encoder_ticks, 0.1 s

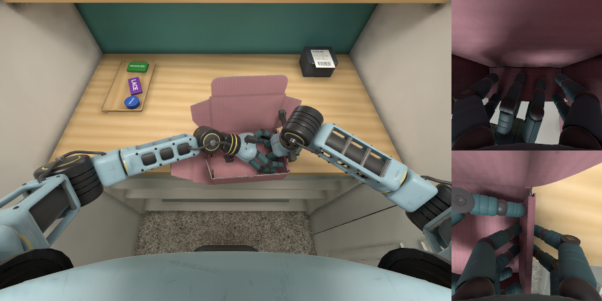R joints 31 43 -52 119 -144 93 -42, 436 -173 34, 27 -5 -96, 13 -99 8, 10, tips 19 -14 130, 19 12 128, -19 9 130, -19 -18 129. L joints 46 22 -80 88 -90 27 44, 427 -147 45, 8 -88 -47, 100 9 0, 88, tips 19 52 131, 19 -52 132, -19 -51 131, -19 52 131. Torso joints 761. Base. Head 0 60. Camera 120 -1 585, 50 0 -86, 0 -100 0
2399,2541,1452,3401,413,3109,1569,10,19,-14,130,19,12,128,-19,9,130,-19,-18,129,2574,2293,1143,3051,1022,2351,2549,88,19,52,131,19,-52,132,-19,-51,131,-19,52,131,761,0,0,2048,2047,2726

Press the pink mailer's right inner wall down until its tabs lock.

2397,2540,1449,3396,409,3104,1569,6,19,-13,129,19,9,127,-19,5,128,-18,-15,128,2591,2307,1142,3079,1007,2360,2586,87,19,52,131,19,-52,132,-19,-50,131,-19,50,132,761,0,0,2048,2047,2726
